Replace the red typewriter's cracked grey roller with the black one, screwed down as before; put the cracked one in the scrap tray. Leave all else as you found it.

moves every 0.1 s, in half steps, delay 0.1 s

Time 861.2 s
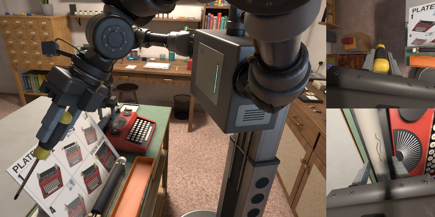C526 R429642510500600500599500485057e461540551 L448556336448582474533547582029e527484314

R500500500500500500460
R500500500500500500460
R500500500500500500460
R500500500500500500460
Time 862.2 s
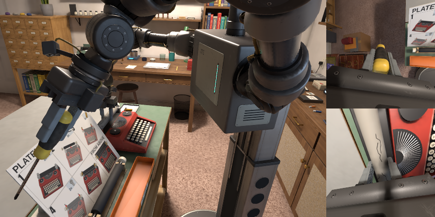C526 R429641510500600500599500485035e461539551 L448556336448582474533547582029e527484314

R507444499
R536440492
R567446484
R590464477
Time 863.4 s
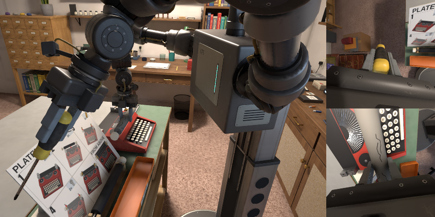C526 R459628481500600500599500484035e454532535 L448556336448582474533547582029e527483314

R533510391500500500500e475514382
R529506389e485512378
R530508391e492510382
R530508391e499508387
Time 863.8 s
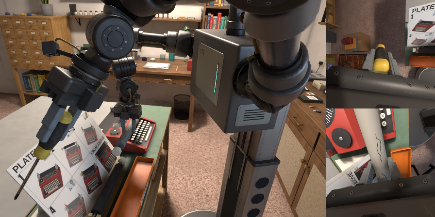C526 R466631455500600500599500484035e448535503 L448556336448582474533547582029e527483314

R530510394499502499500e509512389
R530514394
R526518392
R518530396
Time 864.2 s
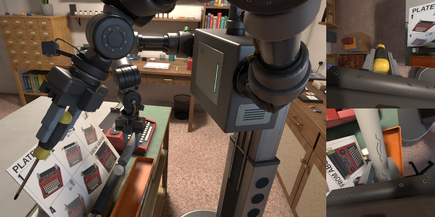C526 R472634432501600500599499483035e451539479 L448556336448582474533547582029e526483314

R512544401
R506552415
R501552428
R499540449
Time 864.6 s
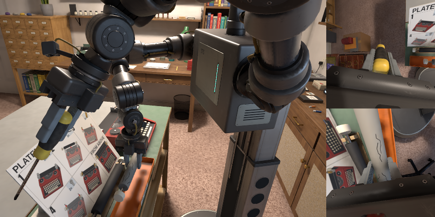C526 R475642414501600500599499483035e456546466 L448556336448582474533547582029e526483314

R498526472
R498510489
hold
hold
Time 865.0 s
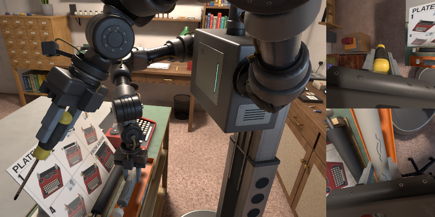C526 R475649406501600500599499483035e460552459 L448556336448582474533547582029e526483314

hold
R503508500
R503518500e505508490
R506530500
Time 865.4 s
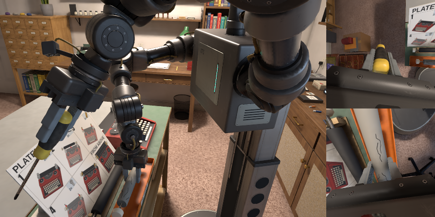C526 R475650407501600500599499483035e460553458 L448556336448582474533547582029e526484314

R506538500
R503540500
R500534500
R501526501
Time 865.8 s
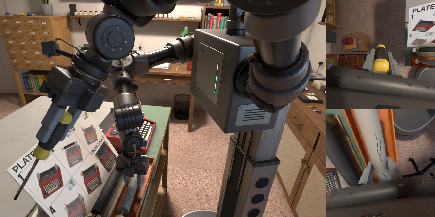C526 R475657406501600500599499483035e461557457 L448556336448582474533547582029e527484314

R501520501
hold
hold
R500498500
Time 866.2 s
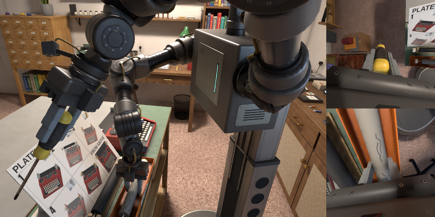C526 R475662407501600500599499483035e462561457 L448556336448582474533547582029e527484314

hold
R500500500499500501511
hold
hold
R501500501500500500500
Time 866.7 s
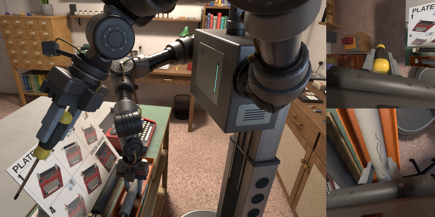C526 R475662406500600500599500483042e462561457 L448556336448582474533547582029e526484314

R501498501
R500488500
R499474499500500500505
R494450500
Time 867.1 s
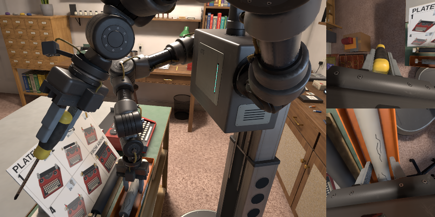C526 R475661406500600500599500483051e462559457 L448556336448582474533547582029e526484314

R486432502e487444507
R464420508
R448420521
R442428543
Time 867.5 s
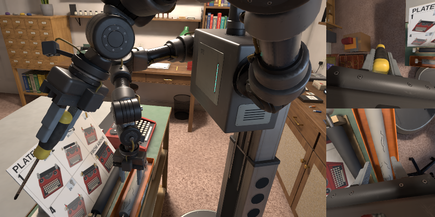C526 R472648407500600500599500483051e459550459 L448556336448582474533547582029e526483314

R444442563500498500500
R452452569
R459458562
R471470546
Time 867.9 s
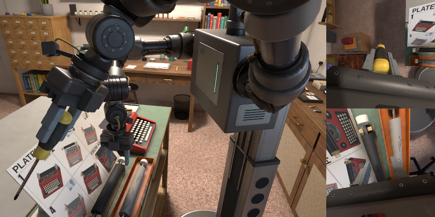C526 R459634420500600500599500484051e452538476 L448556336448582474533547582029e526484314

R482482528
R491492511500498500500
Re500488503
R501500501
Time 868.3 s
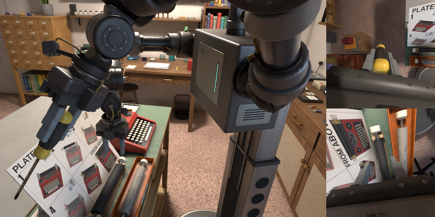C526 R456631425500600499599500484051e451536480 L448556336448582474533547582029e526484314

hold
R500500500
R499506493
R496516481
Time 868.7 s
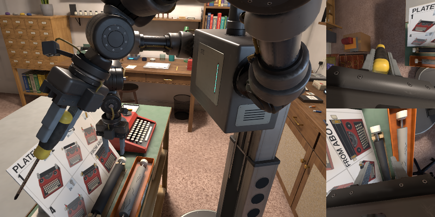C526 R456631424500600499599500485051e451535479 L448556336448582474533547582029e527484314

R493530463
R491542446
R490552433
R492558429500500500500
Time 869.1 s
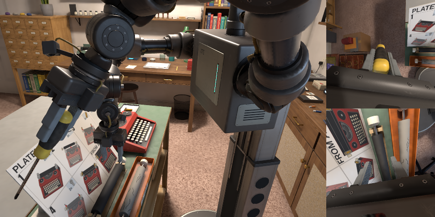C526 R454637418500600500599500485051e453540472 L448556336448582474533547582029e527484314

R492558444
R494554464
R496552484
R499550493
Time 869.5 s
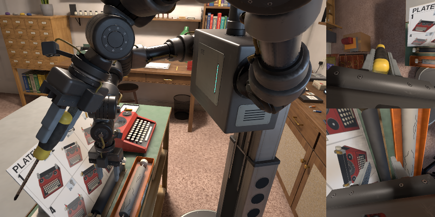C526 R453650405501600500599499485051e460552458 L448556336448582474533547582029e527484314

R500542500
R500532500
R500516500
hold
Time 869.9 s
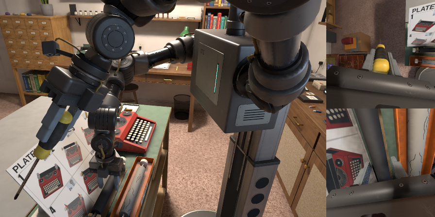C526 R453658405500600500599500485051e461557457 L448556336448582474533547582029e527484314

hold
R501500501500500500460
R500500500500500500460
R500500500500500500460
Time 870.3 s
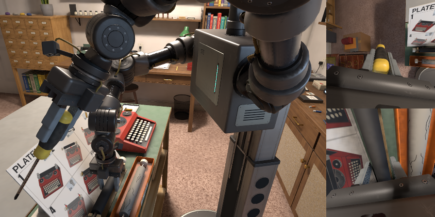C526 R453658405500600500599500485035e461558457 L448556336448582474533547582029e527484314

R500500500500500500465
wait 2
R500488500
R500474500e494478503
R500454500e491460505
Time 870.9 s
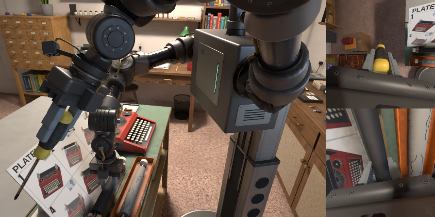C526 R453658405500600500599500485035e461557457 L448556336448582474533547582029e527484314

R501434501
R501412504
R500400511
R500406538
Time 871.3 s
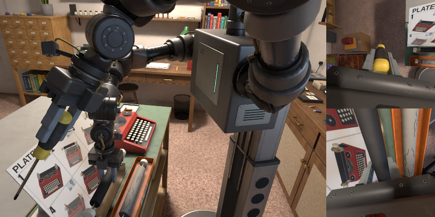C526 R453642406500600500599500485035e458544461 L448556336448582474533547582029e527484314

R501426569e470440574
R500454595e468456592
R501478610e469476605
R501490616e474488608
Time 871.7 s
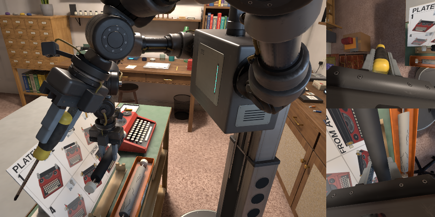C526 R453630418500600500599500485035e453535474 L448556336448582475533547582029e527484314

R501492616e482490607
R502492615e489488609
R503492612e496488605
R502494615e501490610
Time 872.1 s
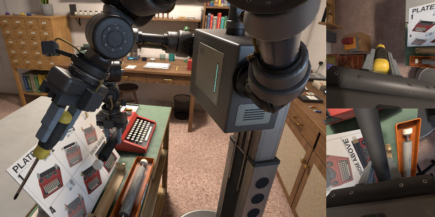C526 R453628444500600499599500485035e448532502 L448556336448582474533547582029e527484314

R501492616e508490612
R501492613e515492611
R502492615e524492611
R501492613e531492613
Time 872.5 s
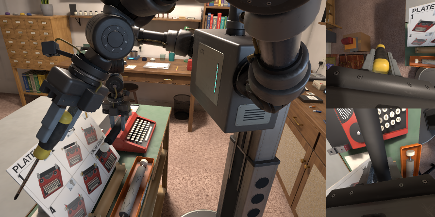C526 R453627469500600499599500485035e451531526 L448556336448582474533547582029e527484314

R503492612e537494605
R501492613e545494611
R496492610e551498603
R473496601e549500585
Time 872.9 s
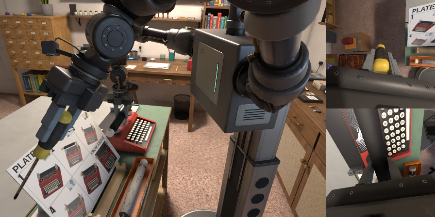C526 R453626492500600499599500485035e461530549 L448556336448582474533547582029e526484314

R445498588e540500564
R420502563e517504528
R405506536e495506494
R416516515e481510474
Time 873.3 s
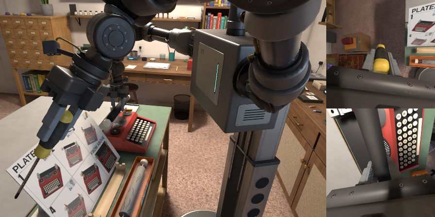C526 R440626509501600499599499485035e465531557 L448556337448581474533547582029e527483314

R436524507e481512474
R466528501e487516482
R489526500e491516487
R501516499
